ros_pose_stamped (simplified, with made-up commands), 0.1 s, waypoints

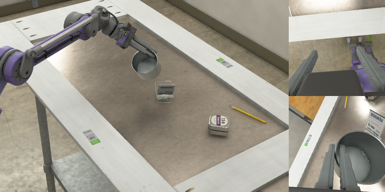R 740 -27 170, 67 -49 -56, -73 -31 -61, 8. L 409 269 348, 0 0 -100, 0 -100 0, 80. Camera -163 -1271 1068, 47 67 -58, 83 -56 2
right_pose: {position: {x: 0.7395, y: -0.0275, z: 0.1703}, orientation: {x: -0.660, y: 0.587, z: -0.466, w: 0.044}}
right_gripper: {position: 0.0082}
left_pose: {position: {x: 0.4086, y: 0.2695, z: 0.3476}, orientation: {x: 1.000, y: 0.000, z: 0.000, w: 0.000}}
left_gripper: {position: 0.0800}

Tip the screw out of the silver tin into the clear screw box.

right_pose: {position: {x: 0.8015, y: -0.0474, z: 0.1784}, orientation: {x: -0.585, y: 0.607, z: -0.501, w: 0.198}}
right_gripper: {position: 0.0000}
